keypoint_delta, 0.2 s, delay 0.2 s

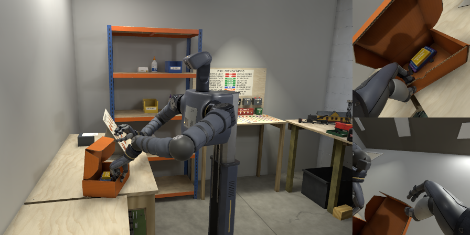R -311 387 1367, -56 24 -79, -6 -97 -25, 21, tips 15 29 125, 23 65 126, 6 65 125, -10 40 66, -21 39 60. L -269 551 1184, 0 100 0, 100 0 -8, 0, tips 15 -38 123, 23 -50 124, 7 -50 124, -10 -42 56, -22 -42 50. Base. Camera 607, 0 20 98, 100 -1 0

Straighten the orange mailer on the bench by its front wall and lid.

R495501490499504502499496500t500499500i500500500m500500500l500500500 L500500500505500500496500501t505465481i495517491m497519488r500500501l501500500 B500500500
